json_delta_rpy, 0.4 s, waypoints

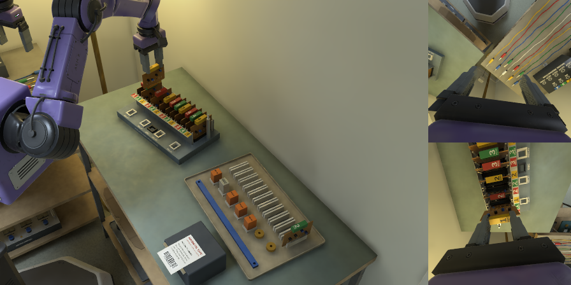R 603 -182 192, 0 0 -100, -93 37 0, 43. L 443 217 266, 0 0 -100, 0 100 0, 94. Base. Camera -435 -858 1018, 66 29 -69, 40 -91 0

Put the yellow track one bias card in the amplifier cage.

{"right": {"position": {"x": -0.3, "y": -1.6, "z": -29.9}, "rotation": {"roll": -0.7, "pitch": 0.3, "yaw": 0.0}, "grip": 0.32}, "left": {"position": {"x": 0.0, "y": -0.2, "z": 0.0}}, "base": {"forward": 0.2, "left": 0.0, "turn_left": 0.0}}
